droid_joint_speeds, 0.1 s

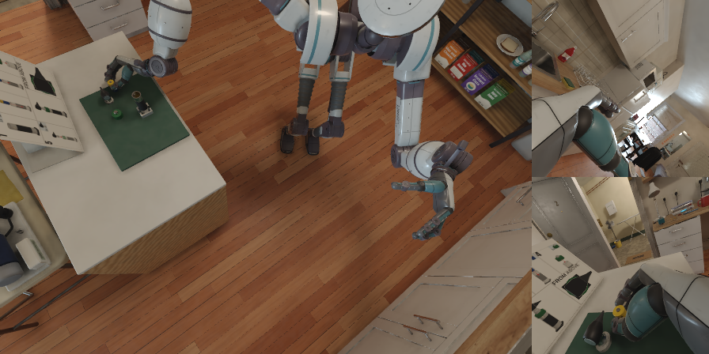R joints 62 127 -83 112 -154 58 28, 242 -985 53, 50 -67 -55, -80 -60 0, 21, tips 22 38 153, 30 79 154, 6 79 155. L joints 77 15 -10 120 41 -63 84, 791 33 360, 29 -95 -5, -95 -29 -11, 119, tips 21 13 152, 30 -130 154, 6 -130 154. Torso joints 290. Base. Camera 971 -439 1070, -33 9 -94, -3 99 11

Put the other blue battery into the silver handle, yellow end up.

[0.00, 0.00, 0.00, 0.00, 0.00, 0.00, 0.00, 0.96, -0.008, -0.014, 0.004, 0.000, 0.000, 0.000, 0.000, 0.000, 0.000, 0.00, 0.00, 0.00, 0.00, 0.00, 0.00, 0.00, 0.00, 0.000, 0.000, 0.000, 0.000, 0.000, 0.000, 0.000, 0.000, 0.000, 0.000, 0.000, 0.000, 0.00]
